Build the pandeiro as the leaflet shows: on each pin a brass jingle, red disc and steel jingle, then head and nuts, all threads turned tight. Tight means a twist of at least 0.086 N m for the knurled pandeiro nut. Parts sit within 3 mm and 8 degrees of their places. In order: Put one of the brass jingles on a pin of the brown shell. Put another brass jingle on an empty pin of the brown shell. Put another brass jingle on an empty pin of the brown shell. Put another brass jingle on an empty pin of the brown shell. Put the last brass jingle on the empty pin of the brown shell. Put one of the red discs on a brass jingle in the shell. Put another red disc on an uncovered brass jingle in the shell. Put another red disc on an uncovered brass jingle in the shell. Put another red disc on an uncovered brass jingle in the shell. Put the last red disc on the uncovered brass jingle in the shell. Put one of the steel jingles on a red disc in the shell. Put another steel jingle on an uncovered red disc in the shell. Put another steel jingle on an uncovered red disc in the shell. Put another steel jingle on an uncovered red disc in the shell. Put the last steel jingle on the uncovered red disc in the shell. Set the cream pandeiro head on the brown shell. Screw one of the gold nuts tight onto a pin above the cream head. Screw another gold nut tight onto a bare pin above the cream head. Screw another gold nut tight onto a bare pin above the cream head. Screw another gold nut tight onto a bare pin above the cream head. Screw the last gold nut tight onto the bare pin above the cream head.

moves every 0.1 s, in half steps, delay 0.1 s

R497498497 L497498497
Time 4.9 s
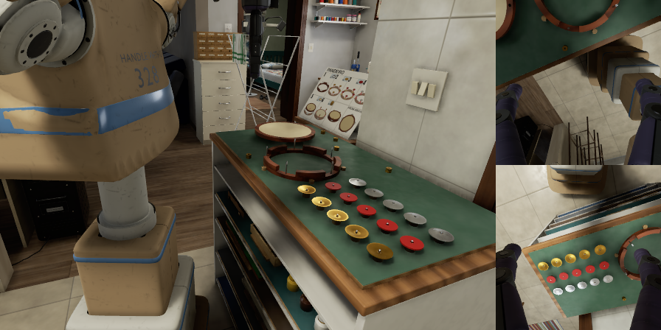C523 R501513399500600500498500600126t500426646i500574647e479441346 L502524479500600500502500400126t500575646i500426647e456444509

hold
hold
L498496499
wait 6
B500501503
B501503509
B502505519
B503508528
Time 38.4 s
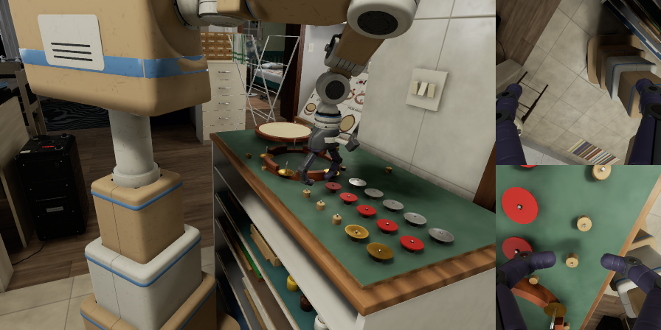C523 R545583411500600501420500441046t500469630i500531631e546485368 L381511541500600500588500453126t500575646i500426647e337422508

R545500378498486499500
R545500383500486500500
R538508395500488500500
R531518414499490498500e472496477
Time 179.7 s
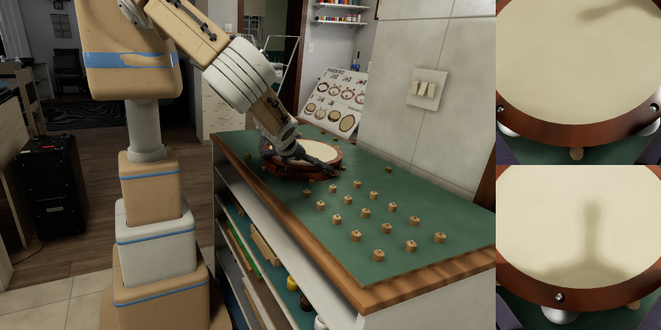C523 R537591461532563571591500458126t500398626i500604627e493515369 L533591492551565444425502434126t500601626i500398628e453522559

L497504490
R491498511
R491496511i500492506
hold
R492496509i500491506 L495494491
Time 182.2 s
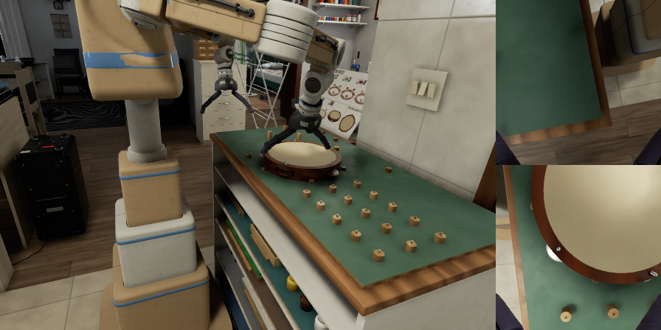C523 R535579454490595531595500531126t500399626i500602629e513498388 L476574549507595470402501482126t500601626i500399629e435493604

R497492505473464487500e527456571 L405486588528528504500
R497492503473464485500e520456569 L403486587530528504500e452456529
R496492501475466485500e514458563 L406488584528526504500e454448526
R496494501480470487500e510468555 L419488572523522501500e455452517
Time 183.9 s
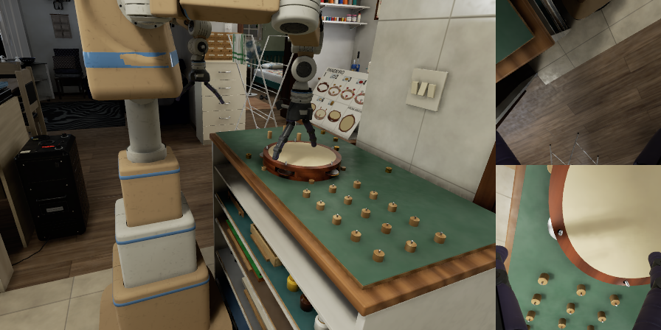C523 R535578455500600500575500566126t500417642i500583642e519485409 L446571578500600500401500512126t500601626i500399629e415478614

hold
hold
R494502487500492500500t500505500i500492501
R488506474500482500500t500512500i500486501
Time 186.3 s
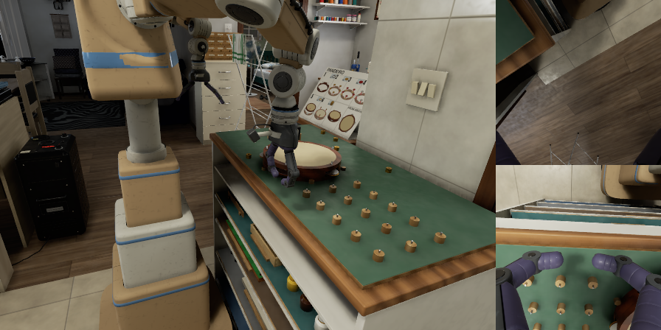C523 R519579406500600500462500592028t500477630i500522630e498483364 L446571577500600500401500512126t500601626i500399629e416478614

Rt500499501i500502501
hold
Rt500499501 B500500503
B501502512
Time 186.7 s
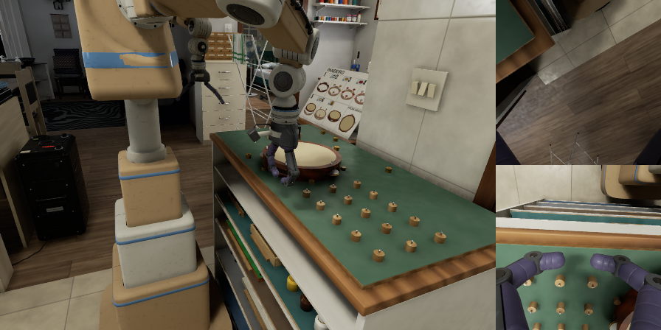C523 R519579406500600500462500592027t500478630i500521630e499483364 L446571577500600500401500512126t500601626i500399629e415478614

R496498501 B501503526
B502505540
B502506553
B502508563
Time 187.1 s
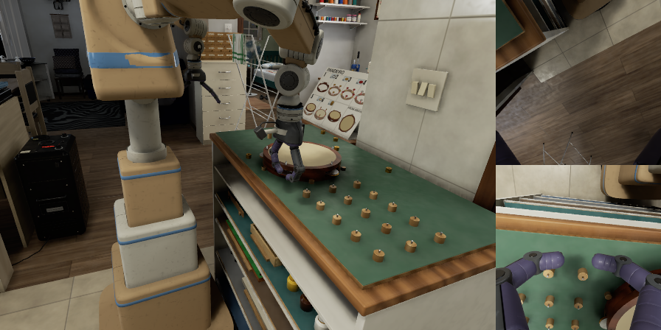C523 R523579414500600500456500590028t500477630i500522630e506483371 L440571580500600500400500506126t500601626i500399629e407478615

B502509571
B503509578
B503509579
B503509578
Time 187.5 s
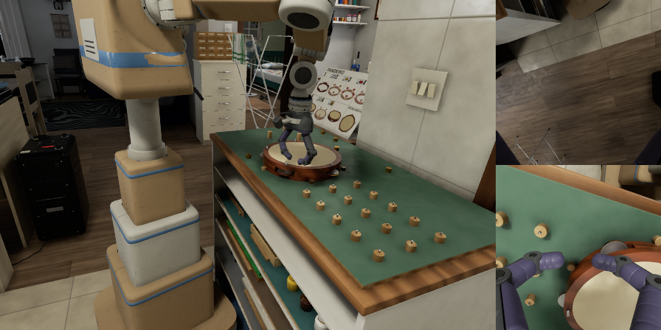C523 R533579440500600500439500579028t500477630i500522630e525483394 L418571587500600500401500486126t500601626i500399629e379478614

B503510575
B503509569
B502508562
B502506552
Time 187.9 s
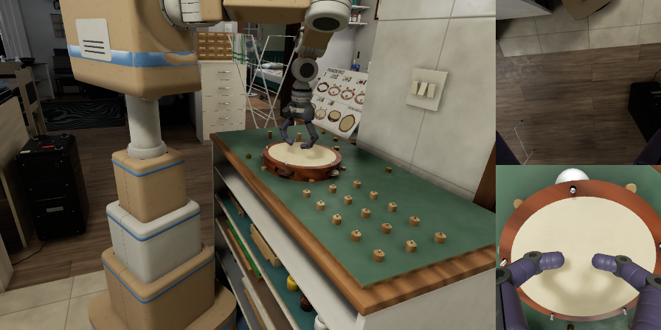C523 R538579473500600500422500563028t500477630i500522630e542483429 L392571589500600500407500463126t500601626i500399629e345478606

B501504539
B501503524
B500501512
B501501510
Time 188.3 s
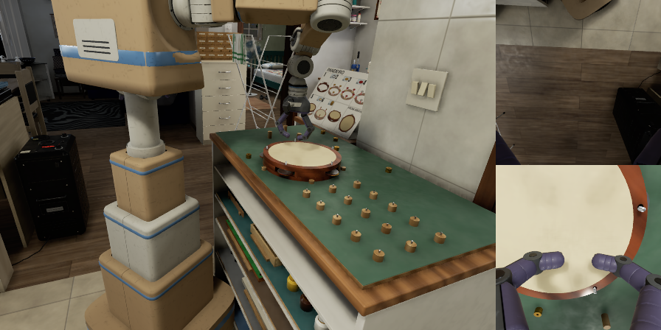C523 R538579486500600500417500555028t500477630i500522630e545483440 L382571588501600500411500455126t500601626i500399629e336478601

B502501519
B504503533
B505504547
B506505558
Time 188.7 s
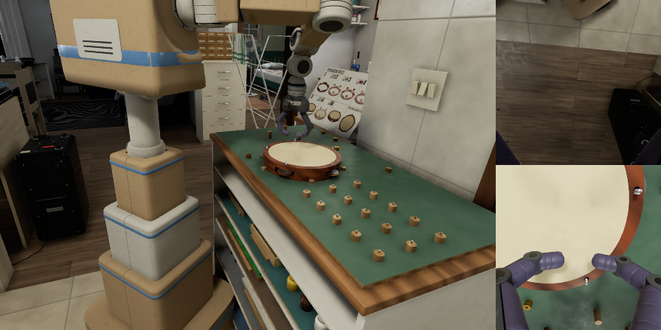C523 R538579494500600501414500551028t500477630i500522630e547483449 L377570587500600500414500450126t500601626i500399629e330478598

B507505568
B507506576
B507506578
B508506580
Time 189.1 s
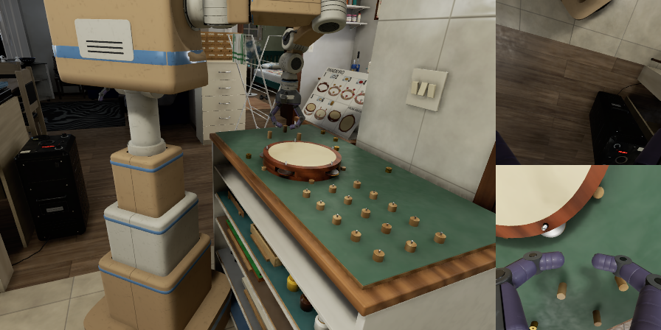C523 R534579521500600500406500534028t500477630i500522630e552483477 L359571582500600500424500435126t500601626i500399629e310478584

B508506578
B508506575
B507505567
B506505558
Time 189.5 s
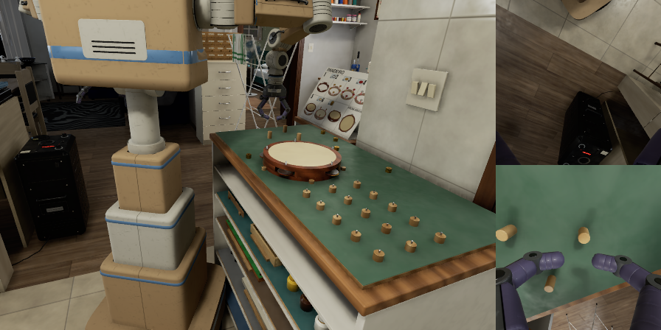C523 R523579551500600500401500512028t500477630i500522630e550483512 L339571572500600500440500420126t500601626i500399629e291478564

B504504546
B503503533
B502501520
hold
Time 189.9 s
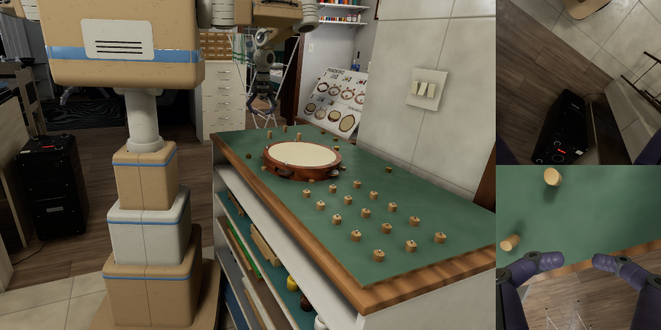C523 R513579568500600500400500498028t500477630i500522630e545483534 L327571564501600500452500412126t500601626i500399629e282478549

hold
hold
hold
hold
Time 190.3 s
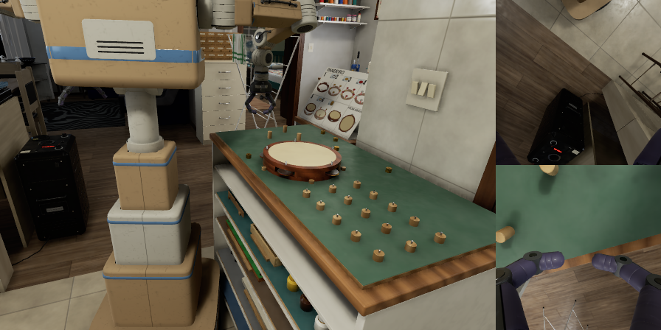C523 R512579570500600500400500497028t500477630i500522630e545483536 L327571563500600500453500412126t500601626i500399629e281478547

R509498489500494500500
R527498478500488500500
R555500459500476500500
R579500441500466500500
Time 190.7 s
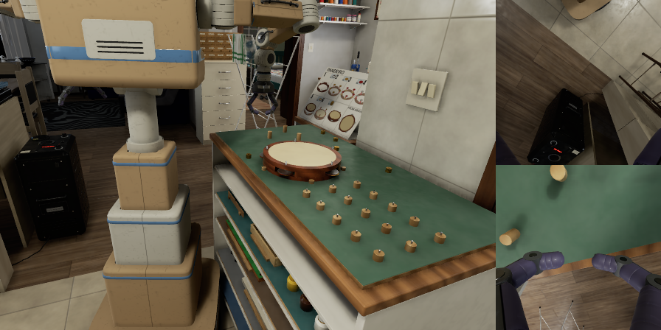C523 R516579567500600500400500491028t500477630i500522630e546483533 L326571563500600500453500412126t500601626i500399629e281478547

R596502428500458500500
R603502424500454500500
R610502420501452498500
R607502418501452498500
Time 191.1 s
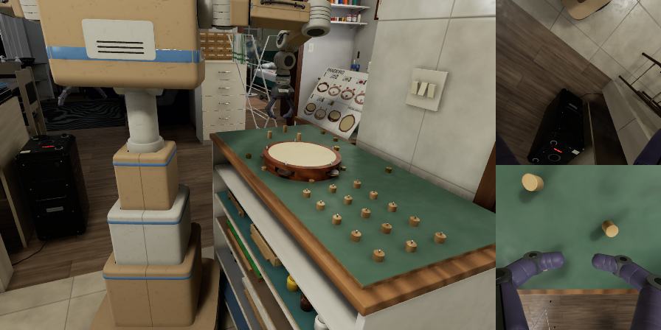C523 R536580553499600500407499463028t500477630i500522630e551486511 L327571563500600500453500412126t500601626i500399629e281478547

R605502419499450498500
R607502418499450498500
R608502420499450498500
R608502420499450498500
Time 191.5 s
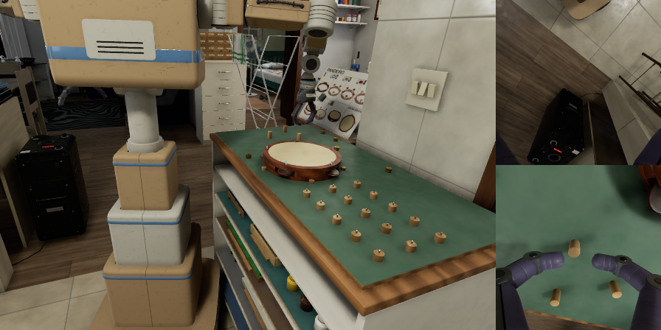C523 R558581536499600500425499434028t500477630i500522630e550487491 L327571563500600500453500412126t500601626i500399629e281478547

R605502423499452498500
R599508427501454498500
R581528441501462498500
R561548453499470498500e507518531
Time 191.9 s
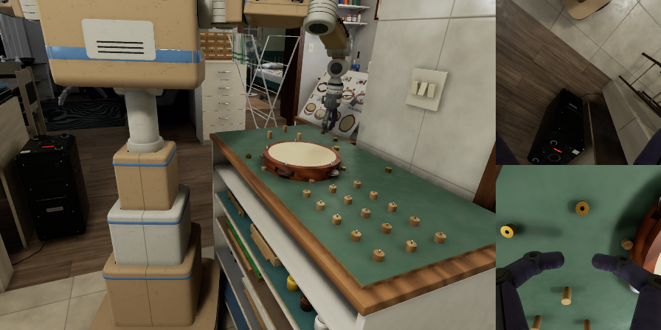C523 R579583521499600500450500413028t500477630i500522630e549484487 L327571563500600500453500412126t500601626i500399629e281478547

R532548474499484498500e504522528
R514536490501492496500
R501518496
R498504499
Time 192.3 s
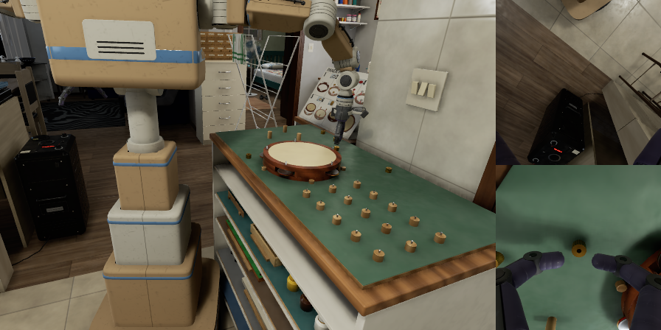C523 R586593516500600500460500408028t500477630i500522630e550487492 L327571563500600500453500412126t500601626i500399629e281479547

hold
hold
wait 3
R496498499
hold
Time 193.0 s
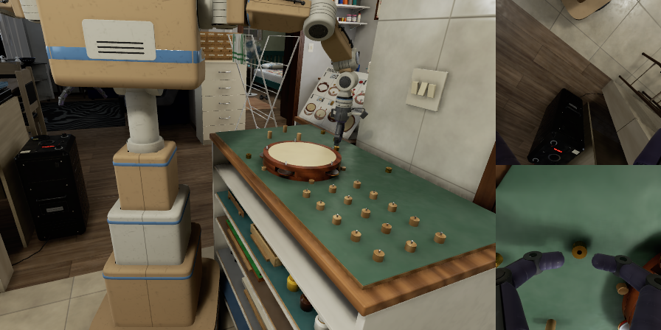C523 R586593516500600500460500409028t500477630i500522630e550487492 L327571563500600500453500412126t500601626i500399629e281479547

hold
R498496499
hold
R498502499
R497514497501500502500
R497522497
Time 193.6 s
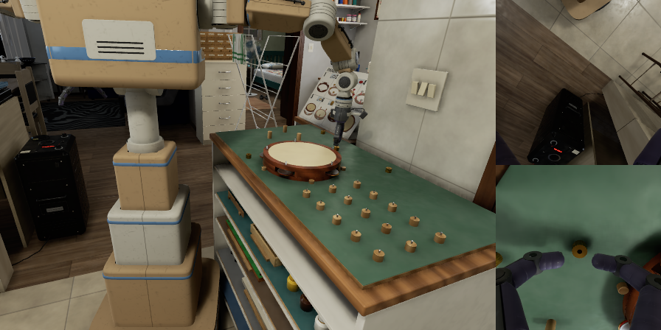C523 R585593517500600500460500409028t500477630i500522630e550487492 L327571563500600500453500412126t500601626i500399629e281479547

R499524496
R499518498
R497508497
R497500497
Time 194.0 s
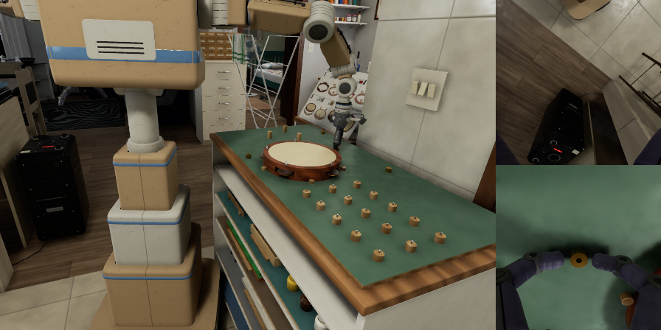C523 R585599516499600500460500409028t500477630i500522630e550489496 L327571563500600500453500412126t500601626i500399629e281479547

hold
hold
Rt500506500i500490500
hold
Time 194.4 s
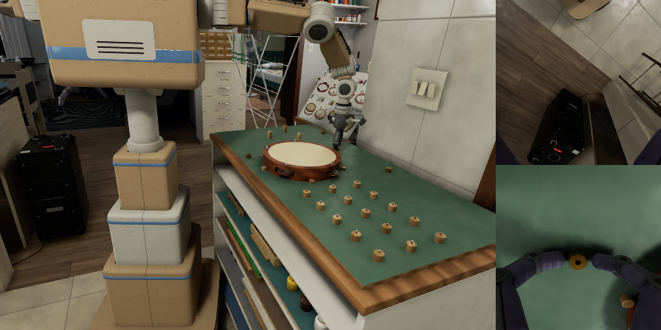C523 R585599516500600500460500409027t500478630i500521630e550489496 L327571563500600500453500412126t500601626i500399629e281479547

Ri500495500
Rt500503500i500497500
Rt500504497i500490495
Rt500511493i500480487
Rt500516489i500473480
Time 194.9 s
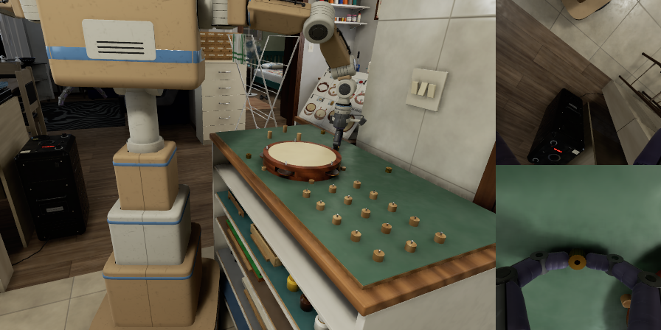C523 R585599516500600500460500409013t500483630i500513630e550489496 L327571563500600500453500412126t500601626i500399629e281479547

Rt500515490i500475482
Rt500517490i500474482
Rt500516490
Rt500515491i500476484
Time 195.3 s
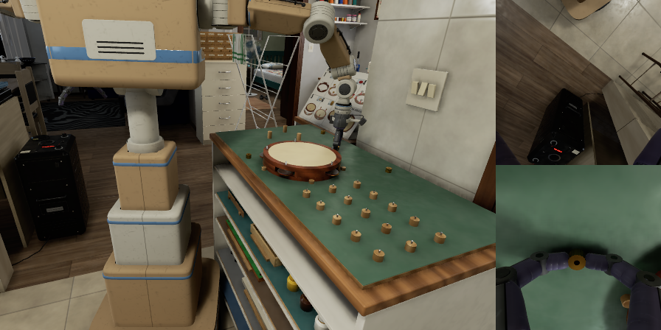C523 R585599516500600500460500409012t500484629i500513630e550489496 L327571563500600500453500412126t500601626i500399629e281479547

Rt500514492i500477485
R498488499t500512493i500479487
R498474499i500481488
R497450497t500511494i500482489
R493420496500496500500t500510494i500483489
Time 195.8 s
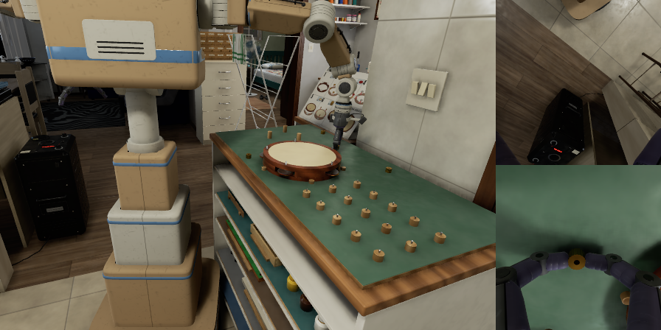C523 R585597516500600500460500409012t500484630i500512631e550488495 L327571563500600500453500412126t500601626i500399629e281479547

R477410492498480501500t500509495i500484490
R453424489498452501500
R428450484500424500500i500484491
R409478481500404500500e478470440
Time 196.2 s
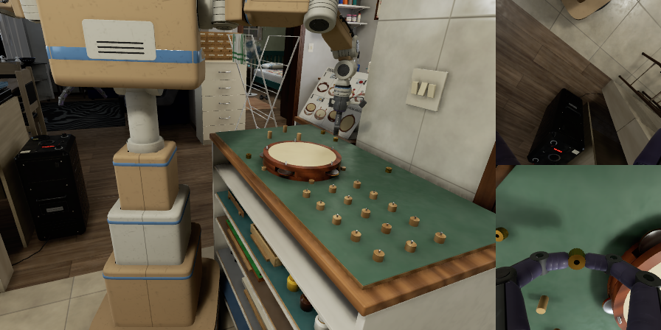C523 R581582515500600500474500403012t500484630i500512631e548481484 L327571563500600500453500412126t500601626i500399629e281479547

R398492478501392502500e476476449
R394498479501388502500e479476458
R395500477499390502500e482476466
R400498479501398502500i500485491e484478475
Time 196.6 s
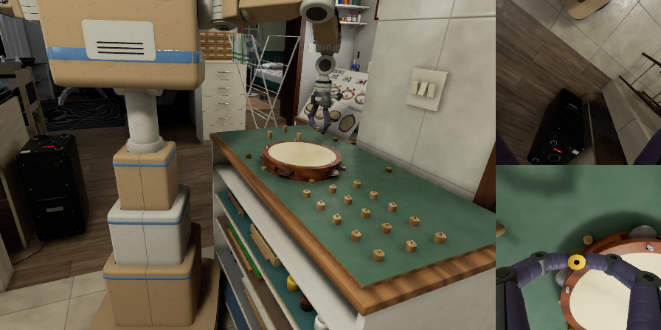C523 R559579511501600500553499415012t500484630i500512631e543474472 L327570563500600500453500412126t500601626i500399629e281478548

R413500482501412502500e487488483
R440496487501438502500
R466496491501466502500
R486498496501486502500
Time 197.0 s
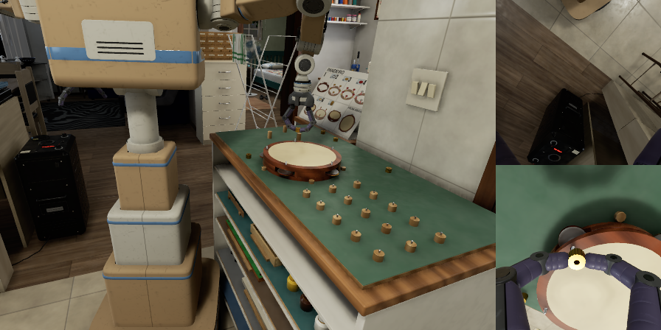C523 R544579509501600500588499453012t500484630i500512631e541472469 L326571563500600500453500412126t500601626i500399629e281479547

hold
R499498498
hold
R501506496500496500500
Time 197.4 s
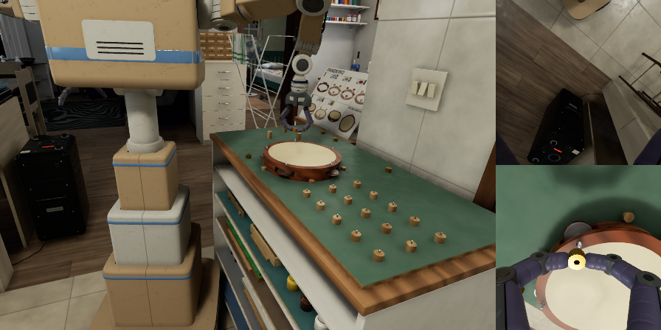C523 R543579508500600500591500459012t500484630i500512631e540471469 L327571563500600500453500412126t500601626i500399629e281479547

R505522494500486500500
R505528494500484500500
R503522497500490500500
R499512498
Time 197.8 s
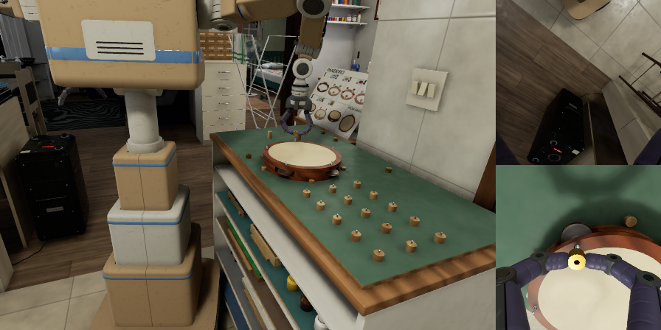C523 R543583508500600500594500465012t500484630i500512631e541473470 L327571563500600500453500412126t500601626i500399629e281479547

R499506498
hold
R498502499
R498502499
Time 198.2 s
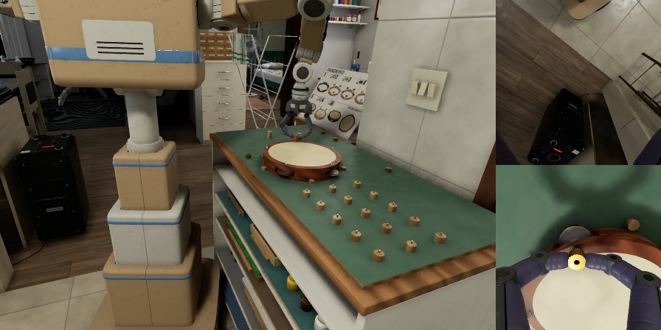C523 R544585508500600500594500466012t500484630i500512631e542474471 L327571563500600500453500412126t500601626i500399629e281479547

R499506498
R499506498
R499504498
R499502498
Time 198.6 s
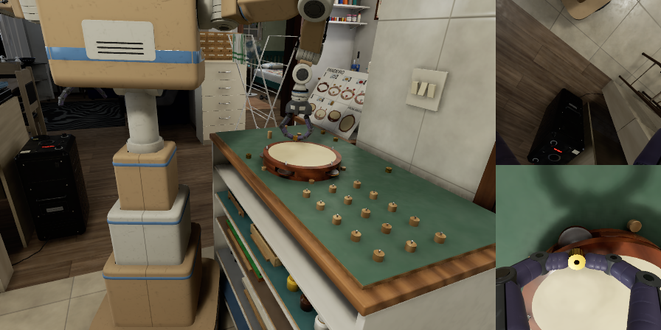C523 R544587508500600500594500466012t500484630i500512631e543475472 L327571563500600500453500412126t500601626i500399629e281479547

hold
hold
R496500499500516500500t500511494i500481488
R494500500500536500500t500517490i500474481e498512492
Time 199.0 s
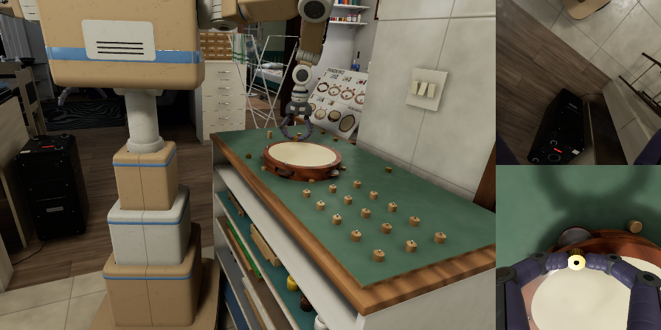C523 R544587508500600500594500466012t500484630i500512630e543475472 L327571563500600500453500412126t500601626i500399629e281479547

R494500500502568499500t500517489i500473479
R496500499502596499500t500518489i500472479
R496500499500614500500e498512494
R498500501501618502500
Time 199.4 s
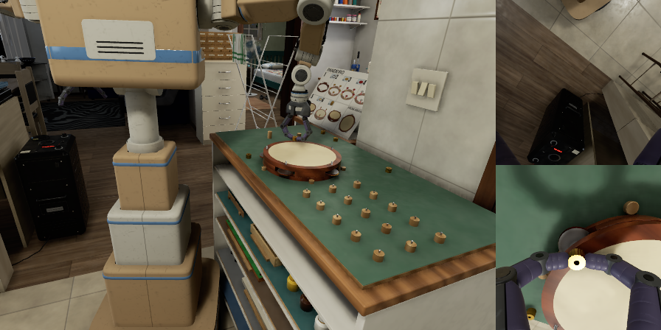C523 R543587508501600500572500430012t500484630i500513630e542477470 L327571563500600500453500412126t500601626i500399629e281479547

R498500501501620502500e495518489
R498500501500620500500
R498500501500618500500e495518491
R500500500502618499500
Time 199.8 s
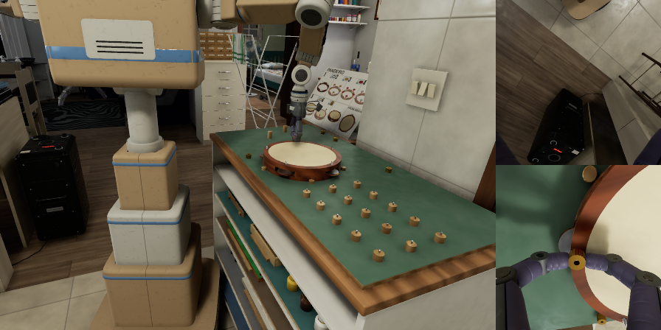C523 R543587508500600500499500400012t500484630i500513630e541480469 L326571563500600500453500412126t500601626i500399629e281479548

R500500500502618499500e492516488
R500500500500618500500e497518488
R500500500500618500500
R502500499500618500500e493522490
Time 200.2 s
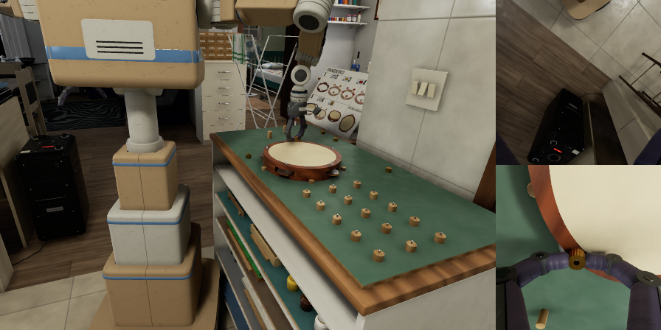C523 R543587508500600500426500433012t500484630i500513630e540483466 L326571563500600500453500412126t500601626i500399629e281479547

R501500498500618500500
R501500498500618500500
R501500498499620498500e494518495
R501500496499618498500
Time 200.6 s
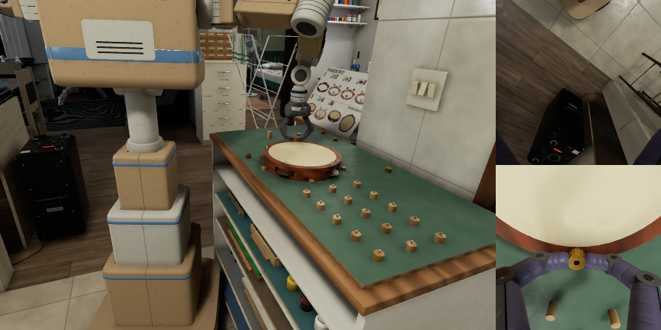C523 R543587508500600500402500518012t500484630i500513630e539487464 L326571563500600500453500412126t500601626i500399629e281478547

R501500496500616500500
R501500496500616500500e493518492
R499500496500618500500
R499500496500618500500
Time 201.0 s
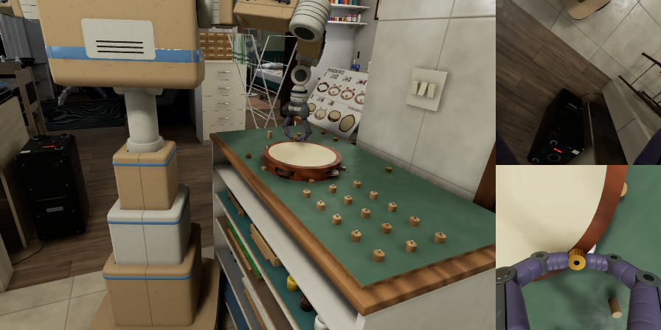C523 R543587508500600500447500585012t500484630i500513630e537490463 L326571563500600500453500412126t500601626i500399629e281479547

R499500496500616500500
R497500497500614500500e501500502
R497500497500616500500
R497500497500616500500
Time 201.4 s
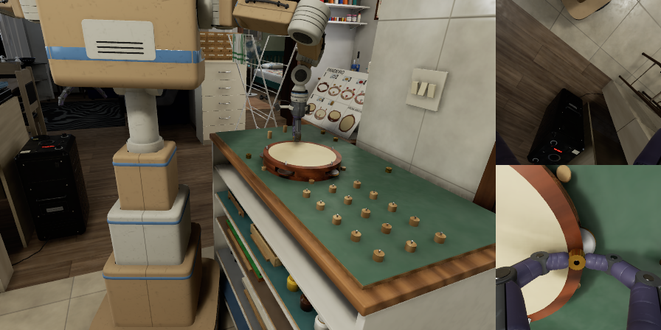C523 R543587508500600500515500599012t500484630i500513630e537490463 L327571563500600500453500412126t500601626i500399629e281479547

R497500497500618500500e502494501
R497500497500618500500
R495500497500614500500
R495500497500608500500e494516495
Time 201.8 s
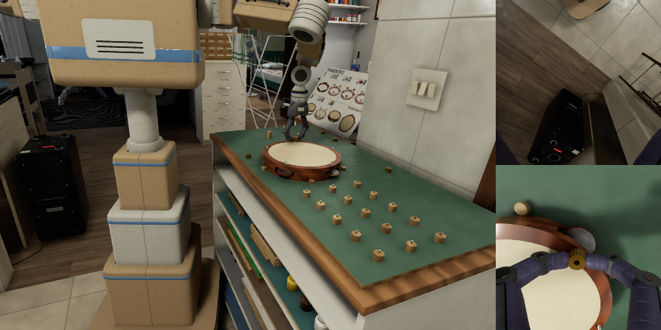C523 R543587508500600500588500548012t500484630i500513630e537490463 L327571563500600500453500412126t500601626i500399629e281478548

R495500497500572500500
hold
R498500499
hold
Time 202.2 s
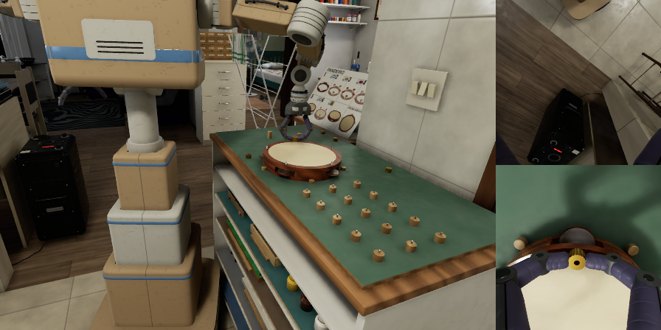C523 R543587508501600500600499508012t500484630i500513630e536491462 L327571563500600500453500412126t500601626i500399629e281478548

R499498498500500500500
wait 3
R498498499500496500500t500516491i500475482
R498500499501488502500t500507497i500488494
R496500499501450502500t500499500i500500501
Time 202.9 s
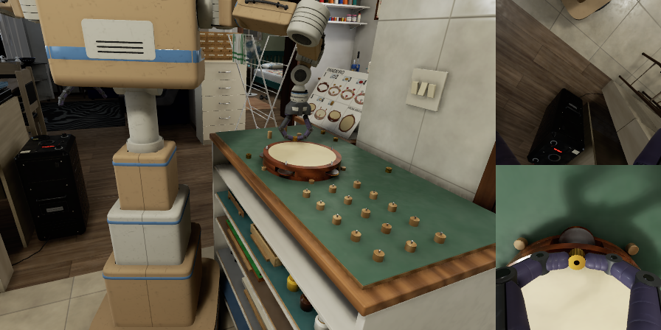C523 R543587508501600500600499510012t500484630i500513631e536491462 L327571563500600500453500412126t500601626i500399629e281478547

R496500499500410500500t500497500i500502500e506488507
R498500499500386500500t500495500i500504500
R499498498500384500500e506486505
R499496498500382500500t500499500i500503500
